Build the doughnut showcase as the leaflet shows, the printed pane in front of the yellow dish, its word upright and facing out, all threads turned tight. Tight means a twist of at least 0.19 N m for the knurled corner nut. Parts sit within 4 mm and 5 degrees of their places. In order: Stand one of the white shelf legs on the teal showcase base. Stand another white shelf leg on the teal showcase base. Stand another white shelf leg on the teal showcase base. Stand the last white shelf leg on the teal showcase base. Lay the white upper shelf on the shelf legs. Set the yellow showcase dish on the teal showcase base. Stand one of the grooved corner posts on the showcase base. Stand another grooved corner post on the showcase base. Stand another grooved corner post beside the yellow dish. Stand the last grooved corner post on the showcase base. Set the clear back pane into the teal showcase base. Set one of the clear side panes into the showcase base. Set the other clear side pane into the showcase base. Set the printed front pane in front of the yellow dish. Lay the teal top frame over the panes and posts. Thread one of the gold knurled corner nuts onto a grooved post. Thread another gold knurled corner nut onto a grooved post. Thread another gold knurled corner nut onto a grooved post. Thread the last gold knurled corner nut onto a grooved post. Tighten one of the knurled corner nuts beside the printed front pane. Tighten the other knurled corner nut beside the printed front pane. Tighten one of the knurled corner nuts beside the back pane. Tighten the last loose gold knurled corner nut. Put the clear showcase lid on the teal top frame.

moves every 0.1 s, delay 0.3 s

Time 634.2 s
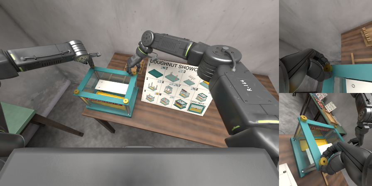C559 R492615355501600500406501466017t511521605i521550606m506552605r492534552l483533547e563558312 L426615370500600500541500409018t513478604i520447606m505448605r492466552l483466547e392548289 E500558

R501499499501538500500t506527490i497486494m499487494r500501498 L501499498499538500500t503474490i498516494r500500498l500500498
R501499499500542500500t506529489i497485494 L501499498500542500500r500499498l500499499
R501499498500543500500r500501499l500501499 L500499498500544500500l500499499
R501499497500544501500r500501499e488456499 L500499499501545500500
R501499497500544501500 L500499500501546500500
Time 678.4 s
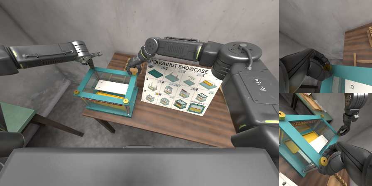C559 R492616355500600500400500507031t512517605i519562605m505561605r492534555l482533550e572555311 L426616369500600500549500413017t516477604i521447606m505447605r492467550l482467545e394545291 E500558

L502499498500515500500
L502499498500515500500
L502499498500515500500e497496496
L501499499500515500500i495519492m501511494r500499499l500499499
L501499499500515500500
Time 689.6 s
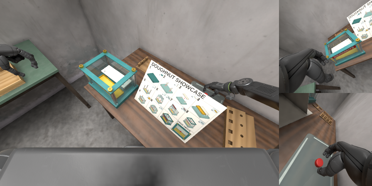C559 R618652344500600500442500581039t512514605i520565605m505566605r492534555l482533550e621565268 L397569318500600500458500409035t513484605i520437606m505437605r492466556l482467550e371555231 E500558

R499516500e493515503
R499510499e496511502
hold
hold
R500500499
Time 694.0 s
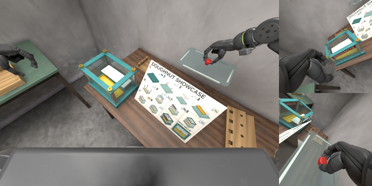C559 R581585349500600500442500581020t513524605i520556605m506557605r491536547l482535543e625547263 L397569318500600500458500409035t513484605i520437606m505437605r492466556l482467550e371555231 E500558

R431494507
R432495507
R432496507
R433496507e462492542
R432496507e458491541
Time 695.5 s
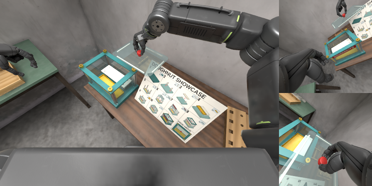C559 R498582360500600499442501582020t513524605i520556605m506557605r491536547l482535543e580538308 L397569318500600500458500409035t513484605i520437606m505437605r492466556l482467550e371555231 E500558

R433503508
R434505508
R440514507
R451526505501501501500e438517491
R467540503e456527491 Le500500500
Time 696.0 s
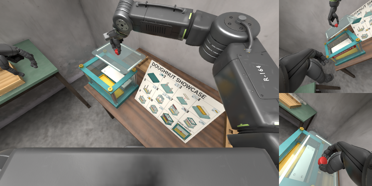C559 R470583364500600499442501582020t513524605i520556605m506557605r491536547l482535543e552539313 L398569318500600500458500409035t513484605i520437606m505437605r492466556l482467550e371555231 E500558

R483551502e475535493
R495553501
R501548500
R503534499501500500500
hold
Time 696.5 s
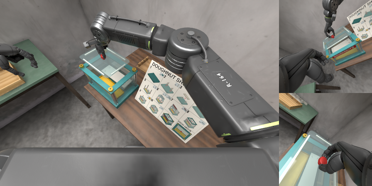C559 R450594366500600499443501582020t513524605i520556605m506557605r491536547l482535543e531547310 L398569318500600500458500409035t513484605i520437606m505437605r492466556l482467550e372555231 E500558

hold
hold
R502499499
hold
hold
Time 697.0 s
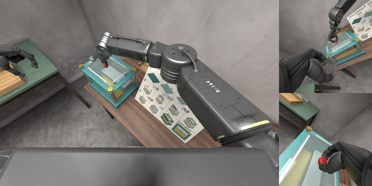C559 R450608366500600500443500582020t513524605i520556605m506557605r491536547l482535543e529556309 L398569318500600500458500409035t513484605i520437606m505437605r492466556l482467550e372555231 E500558

R502499498
R503500498501499500500
R504502498e501509500
R504504499
R503505499501500500500
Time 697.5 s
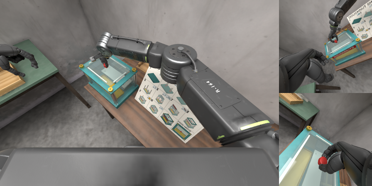C559 R450608366500600500443500582020t513524605i520556605m506557605r491536547l482535543e529556309 L398569318500600500458500409035t513484605i520437606m505437605r492466556l482467550e372555231 E500558

R502506499
R502506498
R501505498
hold
R501501499
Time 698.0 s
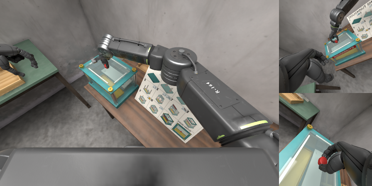C559 R451610366500600501442499582020t513524605i520556605m506557605r491536547l482535543e530559309 L398569318500600500458500409035t513484605i520437606m505437605r492466556l482467550e372555231 E500558

hold
R501499499
hold
hold
hold
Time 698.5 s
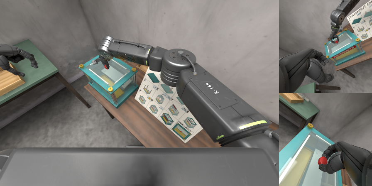C559 R451612366500600501442499582020t513524605i520556605m506557605r491536547l482535543e530560310 L398569318500600500458500409035t513484605i520437606m505437605r492466556l482467550e371555231 E500558

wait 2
Rt501511497m499494498
Rt501505499i500498499m500497499
Rt500499500i500501500m501500500
Rt500499500m501501500
Rt500499500i500502500m500502500
Rt500498500i500502500m500503500
Rt500496500i500504500m500504500
Rt500491500i500508500m500508500r500499503l500499503
Ri500506500m499505500
Rt500495500r500499506l501498505
Rr500499503l500499502
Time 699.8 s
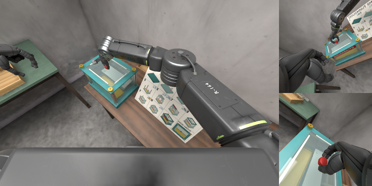C559 R451612366500600501442499582029t513519605i520560605m506561606r491536547l482535543e530560309 L398569318500600500458500409035t513484605i520437606m505437605r492466556l482467550e372555231 E500558

Rl501498503
Rr500500502
Rl501499502
R502498498r500500502
R502489498r500500502
R502477498l500501501
R501464499
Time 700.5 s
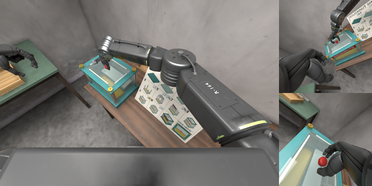C559 R451612366500600501442499582040t513513605i520565605m505565606r492534553l482532549e530560309 L398569318500600500458500409035t513484605i520437606m505437605r492466556l482467550e372555231 E500558

R501456498
R501452498
R501451498
R501455498
R501461498
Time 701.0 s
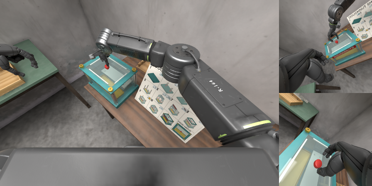C559 R451602366500600501442499582040t513513605i520565605m505565606r492534555l482533550e531555310 L398569318500600500458500409035t513484605i520437606m505437605r492466556l482467550e372555231 E500558

R501473498
hold
hold
hold
hold
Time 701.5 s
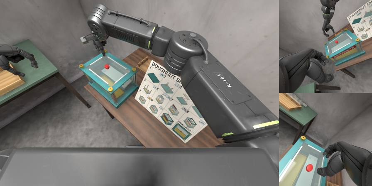C559 R451585366500600501442499582040t513513605i520565605m505565606r492534555l482533550e531547311 L398569318500600500458500409035t513484605i520437606m505437605r492466556l482467550e372555231 E500558

hold
hold
hold
hold
hold
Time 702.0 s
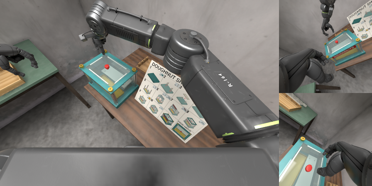C559 R451584366500600501442499582040t513513605i520565605m505565606r492534555l482533550e531546310 L398569318500600500458500409035t513484605i520437606m505437605r492466556l482467550e372555231 E500558

hold
hold
hold
hold
hold
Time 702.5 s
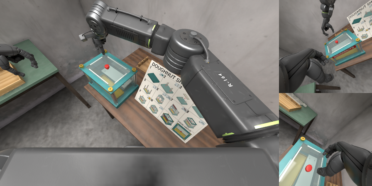C559 R451584366500600501442499582040t513513605i520565605m505565606r492534555l482533550e531546310 L398569318500600500458500409035t513484605i520437606m505437605r492466556l482467550e372555231 E500558

done
